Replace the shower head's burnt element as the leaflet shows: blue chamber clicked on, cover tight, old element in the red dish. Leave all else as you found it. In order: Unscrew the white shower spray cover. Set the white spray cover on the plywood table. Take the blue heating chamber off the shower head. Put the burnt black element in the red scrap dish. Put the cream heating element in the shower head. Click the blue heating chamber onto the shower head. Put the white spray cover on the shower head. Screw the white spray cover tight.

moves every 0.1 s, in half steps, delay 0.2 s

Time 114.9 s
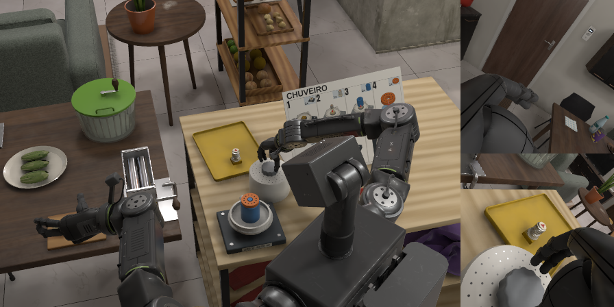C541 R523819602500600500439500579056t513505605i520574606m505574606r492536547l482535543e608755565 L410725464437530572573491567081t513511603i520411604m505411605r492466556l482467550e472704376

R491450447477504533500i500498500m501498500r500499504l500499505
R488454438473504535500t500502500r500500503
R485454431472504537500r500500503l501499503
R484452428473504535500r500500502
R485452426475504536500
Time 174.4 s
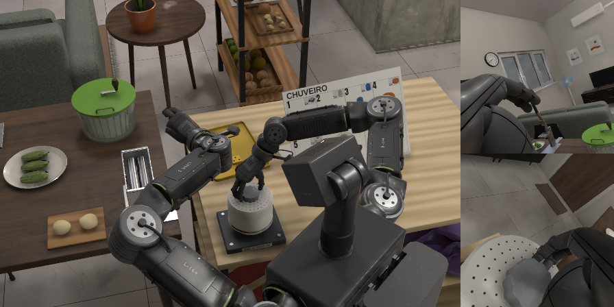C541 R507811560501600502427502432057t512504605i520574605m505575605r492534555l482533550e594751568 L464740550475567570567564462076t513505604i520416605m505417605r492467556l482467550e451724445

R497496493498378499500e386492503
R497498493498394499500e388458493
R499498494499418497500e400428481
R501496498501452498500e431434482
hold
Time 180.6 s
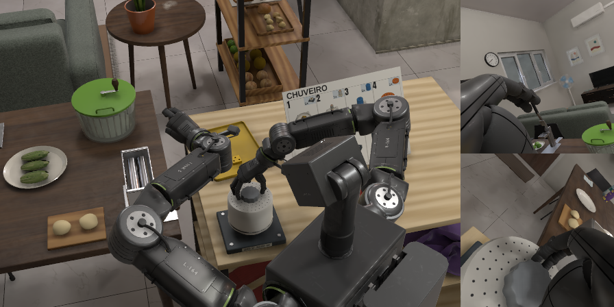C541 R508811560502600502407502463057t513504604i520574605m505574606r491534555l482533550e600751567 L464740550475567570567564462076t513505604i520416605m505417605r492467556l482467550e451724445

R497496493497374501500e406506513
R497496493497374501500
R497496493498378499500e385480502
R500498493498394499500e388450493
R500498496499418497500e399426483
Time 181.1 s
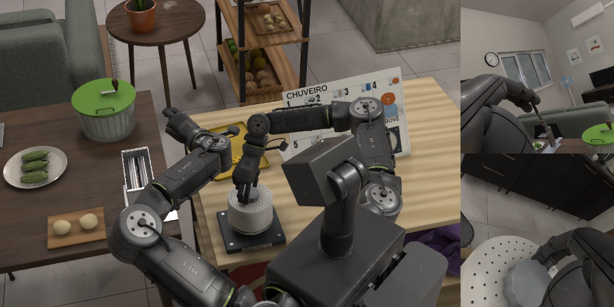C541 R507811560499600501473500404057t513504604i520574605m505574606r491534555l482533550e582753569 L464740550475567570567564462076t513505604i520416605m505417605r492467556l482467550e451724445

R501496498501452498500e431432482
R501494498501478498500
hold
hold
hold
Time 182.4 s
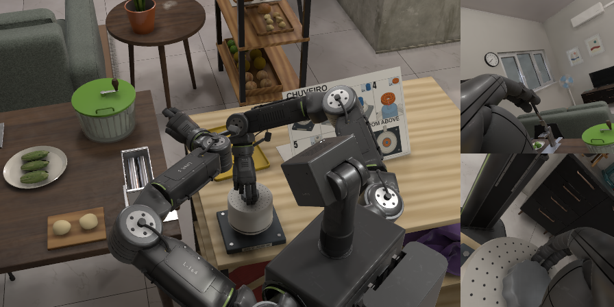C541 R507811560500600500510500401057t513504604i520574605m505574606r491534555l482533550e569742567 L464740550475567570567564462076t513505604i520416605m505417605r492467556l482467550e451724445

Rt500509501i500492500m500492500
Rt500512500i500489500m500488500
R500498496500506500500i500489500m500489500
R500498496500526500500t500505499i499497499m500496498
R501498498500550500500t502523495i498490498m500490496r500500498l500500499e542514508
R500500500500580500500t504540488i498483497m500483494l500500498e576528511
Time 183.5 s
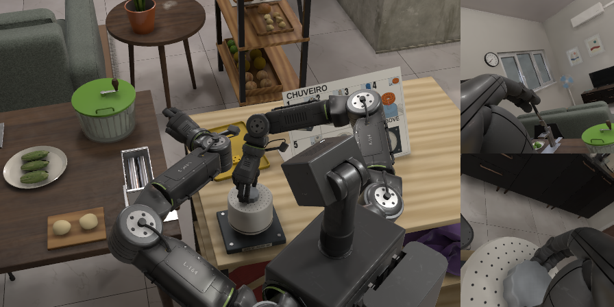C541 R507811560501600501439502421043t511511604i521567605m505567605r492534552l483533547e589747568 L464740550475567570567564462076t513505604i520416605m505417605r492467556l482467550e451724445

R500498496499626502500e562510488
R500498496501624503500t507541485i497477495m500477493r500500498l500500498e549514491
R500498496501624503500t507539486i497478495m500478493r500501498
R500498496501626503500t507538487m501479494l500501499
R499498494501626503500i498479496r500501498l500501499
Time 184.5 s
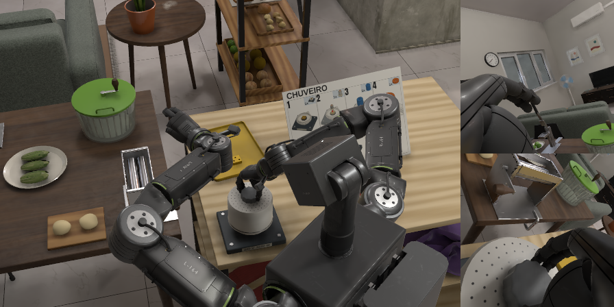C541 R508811560500600498440501580043t511512605i520568605m505568605r492535547l482534543e590747568 L464740550475567570567564462076t513505604i520416605m505417605r492467556l482467550e451724445

R499498497504606498500t508536489i498480496m499479494e354382454
R499496497505582496500e386410451
R499496497504550498500
Rt508536488i498479496
R499498497501508498500
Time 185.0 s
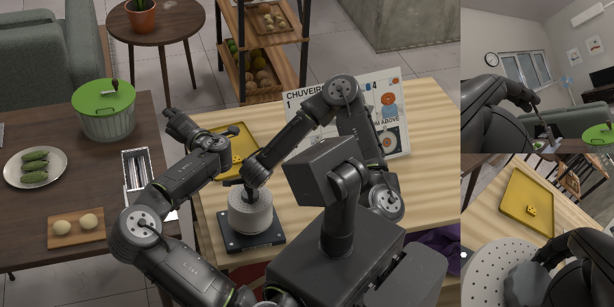C541 R507812559499600500505500600043t511512605i520568605m504568605r492536547l482535542e565728561 L464740550475567570567564462076t513505604i520416605m505417605r492467556l482467550e451724445

Rt507537487i498478495m500479493
Rt506539486m500478493
hold
R499498497500500500500
hold
hold
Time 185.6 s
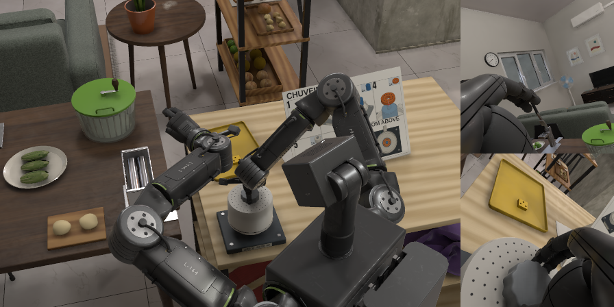C541 R508812559500600500509500600043t513512605i520568605m504567605r492536547l482535542e564727561 L464740550475567570567564462076t513505604i520416605m505417605r492467556l482467550e451724445

hold
Rt503525495i499486498m500486497
R497498498t500504500i500498500m500498500e488490492
R497498498501498498500t500499500i500501500m500501500e484482488
R498498496501494498500t500499500i500502500m500501500e487480487
R499498497501474498500t501499500i500502500m500502500e506488494
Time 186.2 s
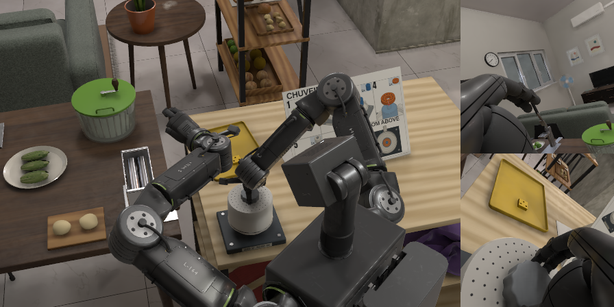C541 R507812559499600499509501600047t512510605i520569605m504568606r492536547l482535542e564726560 L464740550475567570567564462076t513505604i520416605m505417605r492467556l482467550e451724445

R499498497501450498500t501498500i500502500m500502500
R501498498501420498500t501492499i500506500m501507499r500500501l500499502e573514520
R502498497500396500500t500493499i500506500m501508499r500499503e614554537
R502498497500382500500t500496500i500503500m501505500r500498506l501498505e643594544
R503498499502376501500t499500500i500499500m501499500l500500503e657614536
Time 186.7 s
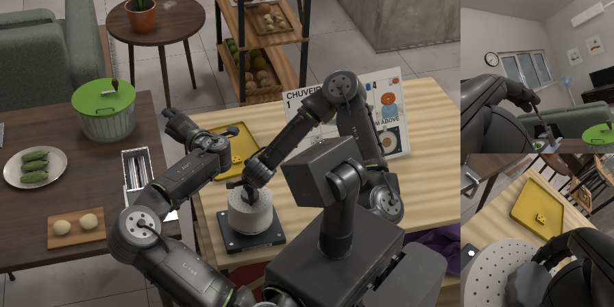C541 R507812559501600499469501595059t513504604i520576605m504576605r492535548l482534544e573727562 L464740550475567570567564462076t513505604i520416605m505417605r492467556l482467550e451724445

R503498502502374501500r500500503l500500502e645618519
R503498502501374503500t500502500r500500502l500500501e619600503
R503498502501374503500m500499500r500500502l500500501
R502496501500374504500l500500501e546542494
R499496502500374504500r500500502l501499503
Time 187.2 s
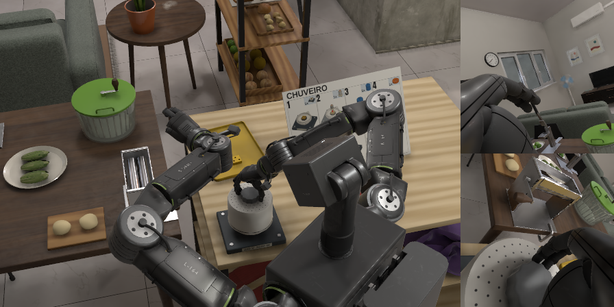C541 R508812559502600499406502534058t513504604i520575605m505575605r492534554l482534547e600747566 L464740550475567570567564462076t513505604i520416605m505417605r492467556l482467550e451724445

R498496503500376504500
R497496501500376504500l500500501
R497496498498374503500
R496496495497372501500
R499496494497372501500l500500501e403504514
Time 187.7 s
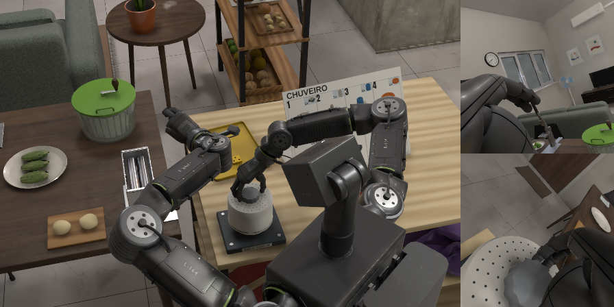C541 R508812560501600502415502447058t513504604i520575605m505575605r492534556l482533550e598752567 L464740550475567570567564462076t513505604i520416605m505417605r492467556l482467550e451724445

R499498494497374501500
R499498494498378499500e387480502
R499498494498394499500e390458494
R499496494499418497500e401432484
R499496497501450498500e433438483
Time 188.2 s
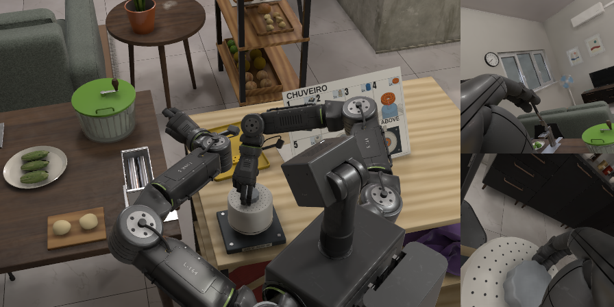C541 R507812560499600500489500401058t513504604i520575605m505575605r492534556l482533550e577750569 L464740550475567570567564462076t513505604i520416605m505417605r492467556l482467550e451724445

R501496498
hold
hold
hold
hold
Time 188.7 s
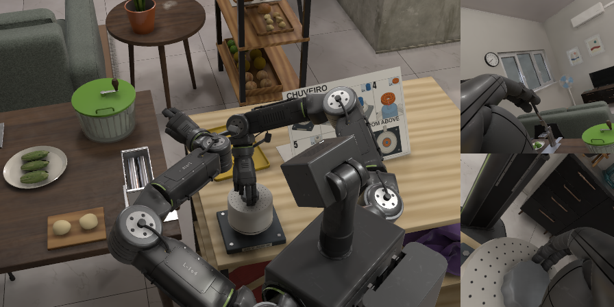C541 R507811559500600500510500401058t513504604i520575605m505575605r492534556l482533550e569743567 L464740550475567570567564462076t513505604i520416605m505417605r492467556l482467550e451724445

Rt500506500i500495500m500494500
R499498497500502500500t500512500i500490500m500489500
Rt500513500i500489500m500488500
R501498498500506500500t500501500i500496500m500499500
R501498498500524500500t501516498i499494499m500494498r500500499l500500499
R501500498500550500500t503533491i499486497m500486495r500500497l501500498
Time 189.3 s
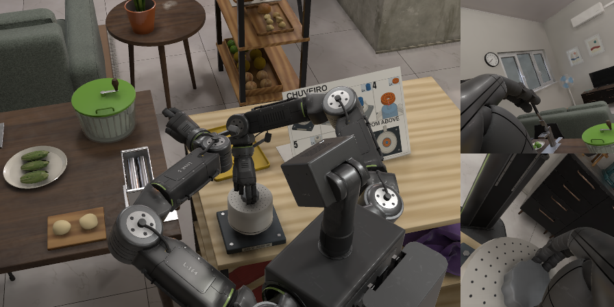C541 R507811559500600500510500400046t513510605i520568606m505568606r492534556l482533550e569743567 L464740550475567570567564462076t513505604i520416605m505417605r492467556l482467550e451724445

R501500498500582500500t505544484i498479496m499479493e573528511
R502500497500604500500i498479496l501500498e601538510
R502498497500620500500t506544483i497477495m499477493r500500498l500500498
R500498496499624502500r500500498l500500498
R500498496499626502500i498476494r500500498l500500498e595512489
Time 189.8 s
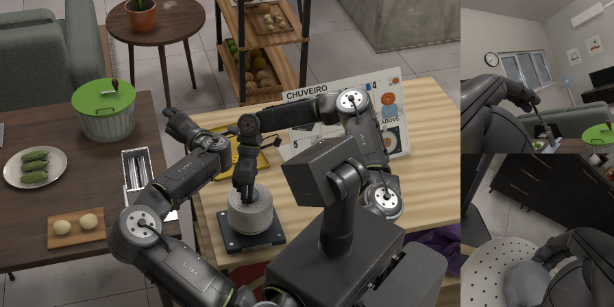C541 R507812560501600501462501407043t512512604i520568605m504568605r492534553l483533548e585747569 L464740550475567570567564462076t513505604i520416605m505417605r492467556l482467550e451724445

R500500496501626503500e587514487
R500500496501626503500t506543483i498477495m501478493r500500498l500500498e570520488
R500500496501626503500t506542484i497478495m501479493r500500498e549518491
R499500494500626504500t506540485i497479496r500500498l500501498
R499498494500626504500m499480494r499501498
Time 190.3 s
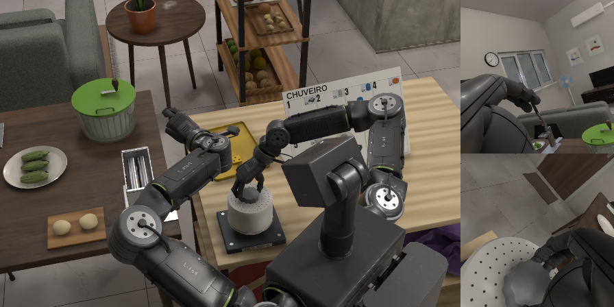C541 R507812560502600501403502474043t511512605i521567605m505567605r492533550l482533545e601750566 L464740550475567570567564462076t513505604i520416605m505417605r492467556l482467550e451724445

R499498494502616504500t507539486i497480496
R498498496502604504500l500501499
R498498496502588501500t507538487r500501499
R498498496502576501500e439484511
R498498496503570499500
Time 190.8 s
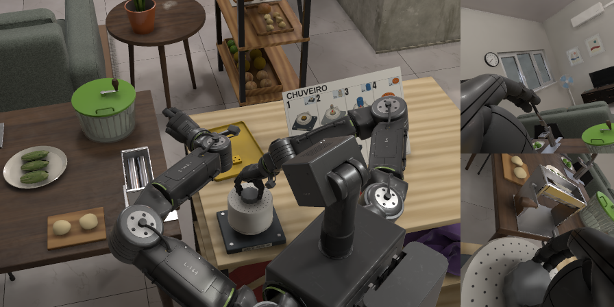C541 R508812560500600499416500555043t511512605i520568605m504567605r491534548l482535543e597751567 L464740550475567570567564462076t513505604i520416605m505417605r492467556l482467550e451724445

R499498497503568499500t509539487r500501500e430470505
R499498497503568499500t512538487e425464502
R501498498501570498500e414440493
R501498498501570498500t516537487i497481496e405418482
R503498499501568498500t517536488e404412472
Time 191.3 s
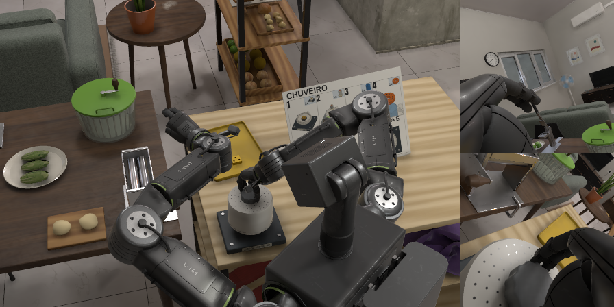C541 R507812559499600500453500588042t505513604i521567605m505568605r492536547l482535543e583744568 L464740550475567570567564462076t513505604i520416605m505417605r492467556l482467550e451724445

R503498499501550498500t519536488i496482496
Rt521535488m498479494
Rt524535489
hold
Rt525533489i495484496m497480494
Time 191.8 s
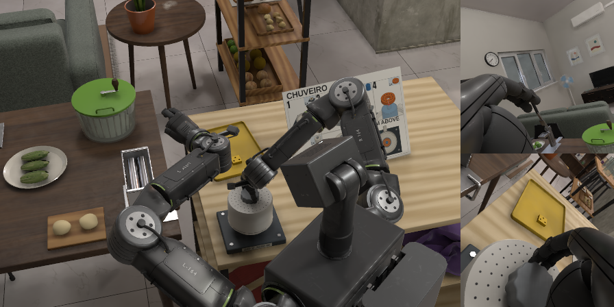C541 R507812559499600500485500599041t501513603i522566605m507569605r492536547l482535543e572733565 L464740550475567570567564462076t513505604i520416605m505417605r492467556l482467550e451724445

Rt523533490i495483497m499482495
Rt513517498i497491499m499491498e487488494
R499498497501504498500t499500500i501500500m501500500
Rt500499500i500501500m500501500e484482492
Rt500499500i500501500m500502500e485480490
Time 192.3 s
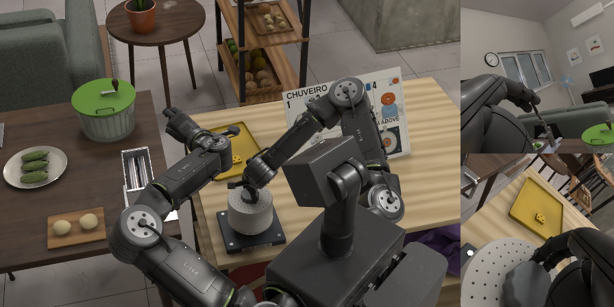C541 R507812560499600500486500599042t503513604i522567605m505568605r492536547l482535543e572732564 L464740550475567570567564462076t513505604i520416605m505417605r492467556l482467550e451724445

R499490497500498500500t501499500i500502500m500502500
R499474497500494500500t501498500i500502500m500502500
R499454502502488501500t505490500i499508500m500508500r500500501l500500501
R499434509504484500500t507487500i498512500m500512500r500498505l500498504
R497430519511480502500t507489501i498511500m500512500l500499503e539472491
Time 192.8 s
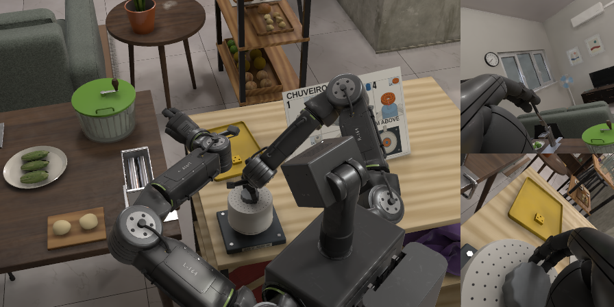C541 R507810559500600500484500599049t503509603i522570605m505571605r492536547l482535543e572728563 L464740550475567570567564462076t513505604i520416605m505417605r492467556l482467550e451724445

R494438527523478505500t505495501i499505500m500505500r500499503
R491448537532476509500t503499501i499500500m500500499r500500502l501499503
R489454543540476511500t502501500m500498500r500500502
R488454549541478514500m500498500
R488454552540478516500t501500500r500500502l500500502
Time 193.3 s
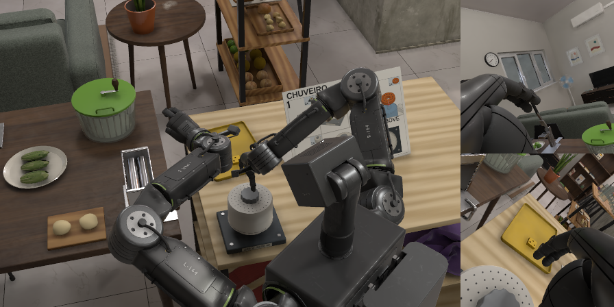C541 R506797566495599513470486594071t511497605i520581605m505582605r492534553l482533548e580724562 L464740550475567570567564462076t513505604i520416605m505417605r492467556l482467550e451724445

R489452555539478518500
R489452555539476518500e547528509
R490452553539476520500r500500501e555548514
R490454553538476522500e560566517
R489454555537478524500e560576517
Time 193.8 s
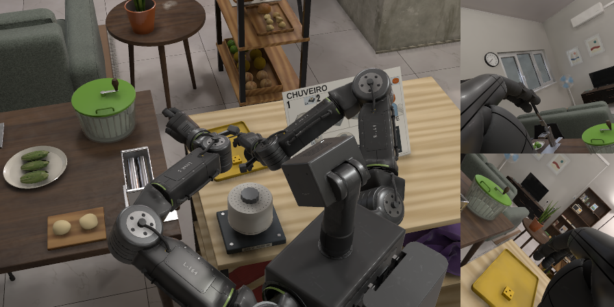C541 R502787578480590538458457580070t512498605i520580605m505581605r492534555l482533550e589728563 L464740550475567570567564462076t513505604i520416605m505417605r492467556l482467550e451724445

R491456556537478524500e558582513
R491460551533480523500e554572508
R495466542526482519500e537554502
R497476527517488514500e526532500
R499488513e512518500
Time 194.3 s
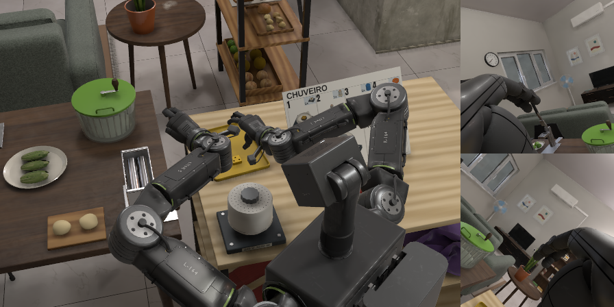C541 R499777590460574554456432559070t512498605i520580605m505581605r492534556l482533550e601743565 L464740550475567570567564462076t513505604i520416605m505417605r492467556l482467550e451724445

hold
hold
hold
hold
hold
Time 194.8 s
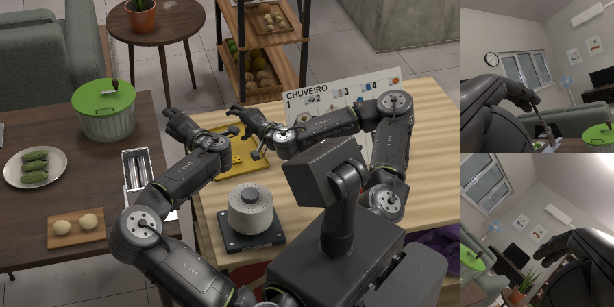C541 R499775593454569556457427553070t512498605i520580605m505581605r492534556l482533550e603745565 L464740550475567570567564462076t513505604i520416605m505417605r492467556l482467550e451724445

hold
hold
hold
hold
hold
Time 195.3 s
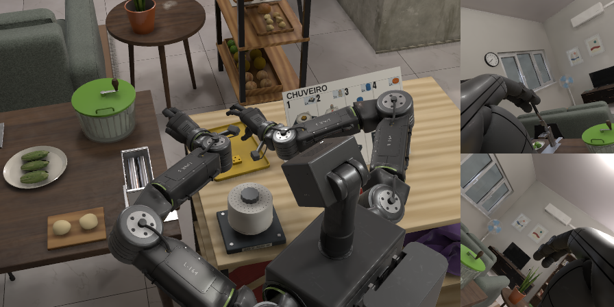C541 R499775593454569556457427553070t512498605i520580605m505581605r492534556l482533550e603745565 L464740550475567570567564462076t513505604i520416605m505417605r492467556l482467550e451724445

hold
hold
hold
hold
hold
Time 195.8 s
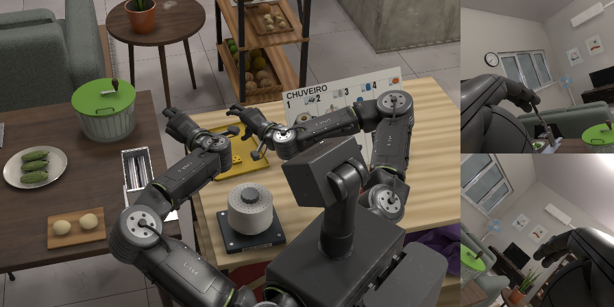C541 R499775593454569556457427553070t512498605i520580605m505581605r492534556l482533550e603745565 L464740550475567570567564462076t513505604i520416605m505417605r492467556l482467550e451724445

done
